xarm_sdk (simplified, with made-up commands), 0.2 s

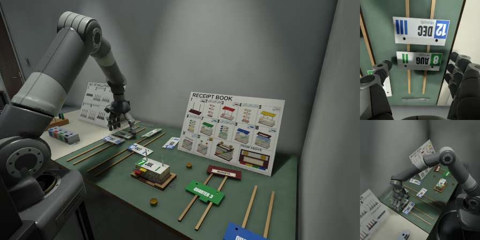R 648 -28 51, 1 2 -100, 47 88 2, 136, tips 0 -81 176, 30 78 179, 0 78 178, -30 78 179. Base. Camera -286 -435 449, 93 7 -35, 7 -100 -3
arm.set_servo_cartesian([647.5, -27.9, 51.2, 179.0, -0.1, 151.9])
arm.set_gripper_position(757)
arm.move_thumb(0.0, -81.0, 176.1)
arm.move_index(30.3, 77.7, 178.6)
arm.move_middle(0.0, 78.0, 178.2)
arm.move_ring(-30.3, 77.8, 178.5)
base.move(0.0, 0.0, 0.0)

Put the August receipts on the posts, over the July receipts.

arm.set_servo_cartesian([647.3, -28.8, 48.1, 179.0, -0.1, 151.7])
arm.set_gripper_position(758)
arm.move_thumb(0.0, -80.9, 176.2)
arm.move_index(30.3, 78.0, 178.6)
arm.move_middle(0.0, 78.3, 178.1)
arm.move_ring(-30.3, 78.1, 178.5)
base.move(0.1, 0.0, 0.0)
